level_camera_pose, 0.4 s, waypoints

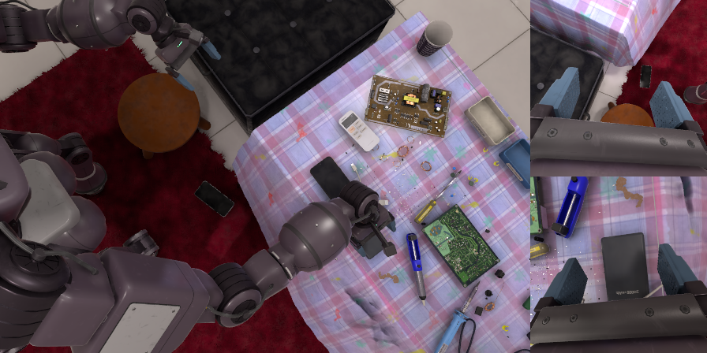R 281 995 -26, 40 77 -50, -78 0 -62, 90. L -155 896 380, 56 70 -44, -62 1 -78, 90. Camera 1058, 0 99 13, 100 0 0
R570749244540577450422500438090 L461724345556570456438501422090

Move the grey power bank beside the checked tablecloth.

R569760244539577449420501440090 L461725345556570456438500422090
